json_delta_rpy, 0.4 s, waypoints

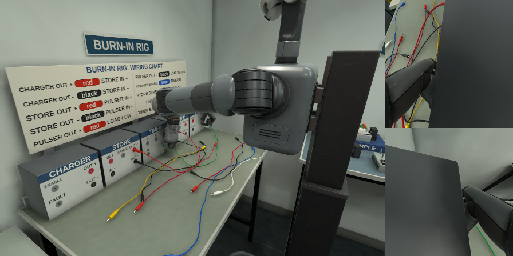R 584 -487 36, 32 16 -93, -42 -86 -29, 0, tips 13 37 106, 25 58 110, 6 45 63, -14 43 56. L 582 -72 37, 35 -30 -89, 50 -74 44, 0, tips 12 -36 107, 25 -57 109, 6 -45 64, -14 -43 56. Base. Camera -52 717 495, 49 -81 -33, -85 -52 0

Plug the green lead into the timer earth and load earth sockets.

{"right": {"position": {"x": -1.2, "y": 1.0, "z": 0.1}, "rotation": {"roll": 0.0, "pitch": 0.0, "yaw": -0.1}, "grip": 0.10, "thumb": {"thumb_x": 1.9, "thumb_y": -8.9, "thumb_z": 0.4}, "index": {"index_x": 1.1, "index_y": 8.3, "index_z": -1.6}, "middle": {"middle_x": 0.0, "middle_y": 0.0, "middle_z": 4.0}, "ring": {"ring_x": 0.0, "ring_y": -1.5, "ring_z": 3.5}}, "left": {"position": {"x": -1.0, "y": -1.0, "z": 0.9}, "rotation": {"roll": 0.1, "pitch": 0.1, "yaw": -0.2}, "grip": 0.10, "thumb": {"thumb_x": 2.2, "thumb_y": 9.5, "thumb_z": 0.4}, "index": {"index_x": 0.6, "index_y": -8.1, "index_z": -1.0}, "middle": {"middle_x": 0.0, "middle_y": 0.5, "middle_z": 3.5}, "ring": {"ring_x": 0.0, "ring_y": 1.0, "ring_z": 3.5}}, "base": {"forward": 0.2, "left": 0.0, "turn_left": 0.1}}
